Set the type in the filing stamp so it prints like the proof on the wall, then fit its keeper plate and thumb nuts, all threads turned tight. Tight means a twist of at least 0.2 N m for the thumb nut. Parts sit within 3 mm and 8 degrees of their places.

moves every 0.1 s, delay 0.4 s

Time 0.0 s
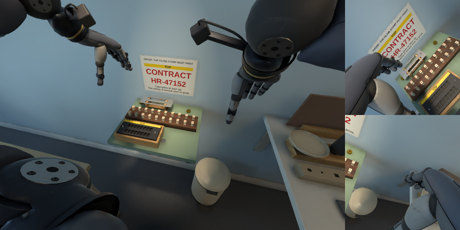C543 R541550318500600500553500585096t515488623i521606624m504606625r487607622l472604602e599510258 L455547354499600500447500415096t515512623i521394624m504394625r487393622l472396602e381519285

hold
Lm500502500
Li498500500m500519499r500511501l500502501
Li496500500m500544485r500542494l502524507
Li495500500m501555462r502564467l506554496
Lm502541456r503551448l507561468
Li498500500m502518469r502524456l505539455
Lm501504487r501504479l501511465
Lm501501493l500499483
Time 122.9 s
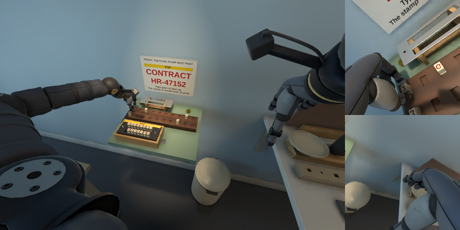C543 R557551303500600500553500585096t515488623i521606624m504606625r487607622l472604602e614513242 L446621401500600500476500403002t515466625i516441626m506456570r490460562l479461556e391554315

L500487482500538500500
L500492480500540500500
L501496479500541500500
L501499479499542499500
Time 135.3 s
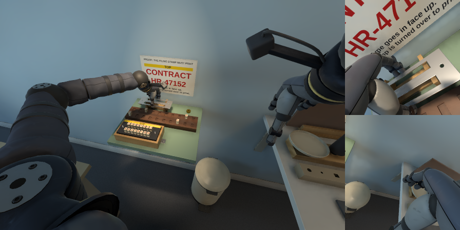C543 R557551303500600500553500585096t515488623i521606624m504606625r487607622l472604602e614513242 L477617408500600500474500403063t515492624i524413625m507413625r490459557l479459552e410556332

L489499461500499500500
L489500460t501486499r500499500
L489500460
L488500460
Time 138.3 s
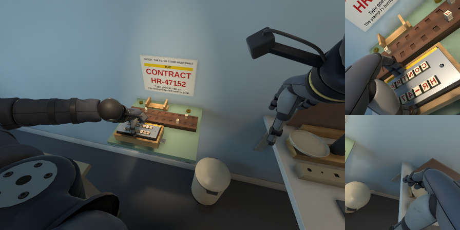C543 R557550303500600500553500585096t515488623i521606624m504606625r487607622l472604602e614513242 L461616357499600500476500403063t515492624i523413625m507413625r490457556l478458551e383547303

Lt500501500i500499500m500499500
Lt500502500i500498500m500498500
Lt500503500i500496500m500496500
Lt500504500i500495500m500495500
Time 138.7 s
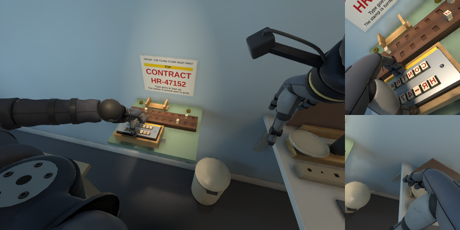C543 R557550303500600500553500585096t515488623i521606624m504606625r487607622l472604602e614513242 L461616357499600500476500403064t515492624i523413625m506413625r490457556l478458551e383547303

Lt500507500i500494500m500492500r500502503l500502504
Lt500505500i500497500m500492500r500501503l500501503
Lm500493500r500502507l501502506
Lr500500504l501500503
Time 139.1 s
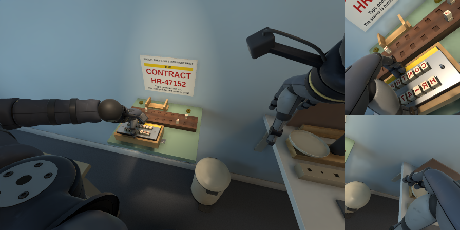C543 R557550303500600500553500585096t515488623i521606624m504606625r487607622l472604602e614513242 L461616356499600500476500403068t515494624i523411625m506412625r490457556l478458551e383547303

Lm500501501r500500504l500500503
Lm500504500r500500502l500500502
L500498500m500504500r500500502
L500494500
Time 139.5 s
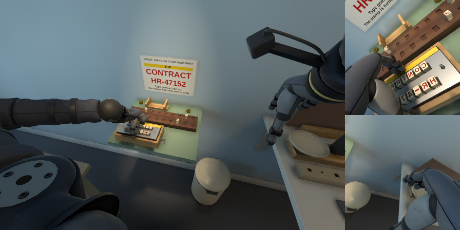C543 R557550303500600500553500585096t515488623i521606624m504606625r487607622l472604602e614513242 L461616357499600500476500403081t515500624i523406625m506403625r490459560l478460555e383548303

L500489499r500501501l501500501
L500483499r500501501
L500480500
L500487500r500500501
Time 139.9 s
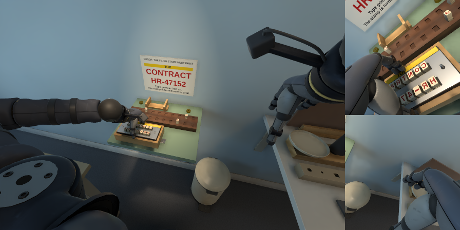C543 R557550303500600500553500585096t515488623i521606624m504606625r487607622l472604602e614513242 L461616357499600500476500403080t515501624i523406625m506405625r490459564l478460558e383547303

L500496500
hold
hold
hold
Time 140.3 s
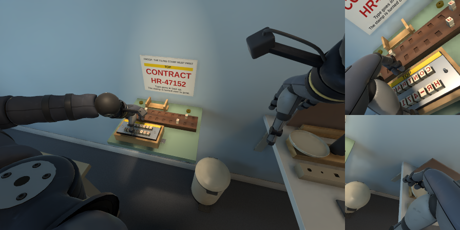C543 R557550303500600500553500585096t515488623i521606624m504606625r487607622l472604602e614513242 L461609356499600500476500403080t515501624i523406625m506406625r490460565l479460559e382547301

Lt500501500i499498500m500506500
Lt500505500i497494500m499526492
Lt500509499i494491499m499542474
Lt500510499i493491499m500540458
Li497494499m499524462
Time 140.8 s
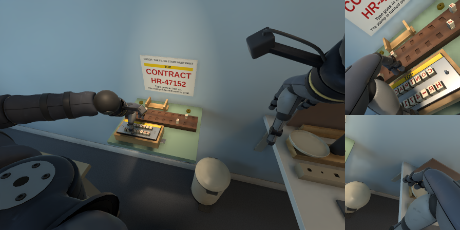C543 R557550303500600500553500585096t515488623i521606624m504606625r487607622l472604602e614513242 L461608356499600500476500403080t515501624i523406625m506406625r490460566l479460559e382547301

Li498497499m500509480
Li498500500m501502493
Li498500500m501501494
hold
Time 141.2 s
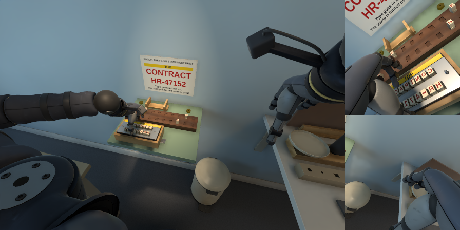C543 R557550303500600500553500585096t515488623i521606624m504606625r487607622l472604602e614513242 L461608356499600500476500403072t515509624i519397625m505447600r490460566l479460559e382547301

L504500503t500490502i500511502
L514501511500497498500t500484501
L525502519500492496500t500485499i500512501
L534503525499488495500t500490495i500511493
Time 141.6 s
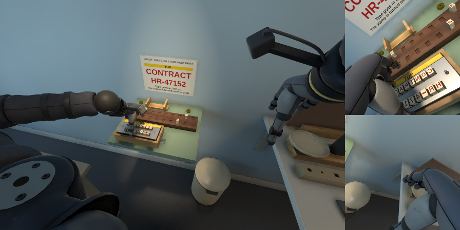C543 R557550303500600500553500585096t515488623i521606624m504606625r487607622l472604602e614513242 L461608356499600500476500403072t515512623i515394624m506456578r490460566l479460559e382547301

L539503529499486495500t500491489i499511489e536510546
L540503530500484496500t501490484i501512483e542511544
L540502529501482496500t501490487i501510488e544512540
L540504528501481495500t499498498i500501499e545511535
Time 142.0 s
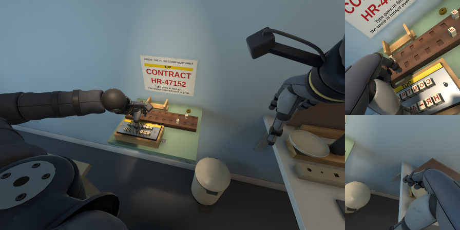C543 R557550303500600500553500585096t515488623i521606624m504606625r487607622l472604602e614513242 L467609361502600500481500402051t515498624i515406626m506457574r490460566l479460559e386549309

L540502529502481495500t499501499i499498499e550508532
L540503529502481496500t500497498i500502498
L541503529502481496500t501497496i501503496
L541503528502482495500t501496498i501504499
